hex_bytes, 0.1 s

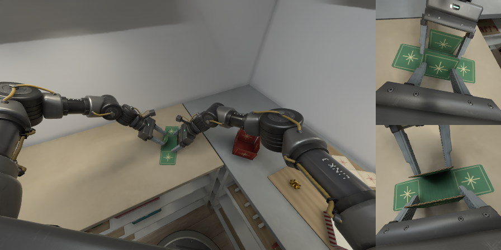R -69 606 453, -67 74 1, 2 0 100, 99. L -130 575 455, 67 74 -1, -1 -1 -100, 58. Base. Camera 1423, 0 73 69, 100 0 0

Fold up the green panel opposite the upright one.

8008008008008008001977F17FC85B80080080079B800800800
